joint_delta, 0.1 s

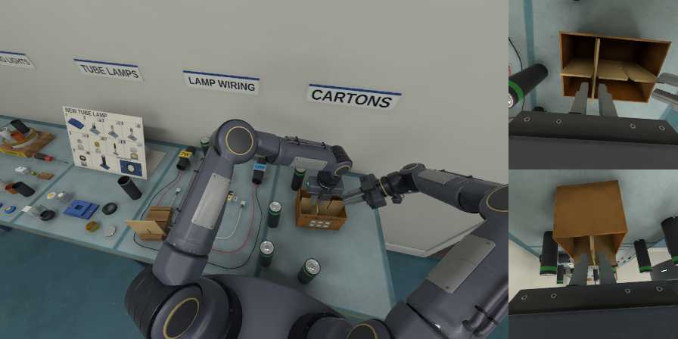R joints 23 51 7 77 17 68 56, 520 -210 150, -11 70 -70, -99 -15 0, 16. L joints -18 69 31 72 -50 68 73, 487 -110 148, 0 0 -100, 15 -99 -1, 16. Torso joints 589. Base. Camera 49 18 799, 62 16 -77, 25 -97 0

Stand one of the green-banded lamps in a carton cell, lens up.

R485450498515489529517540 L513449522529513530475506 B500500500
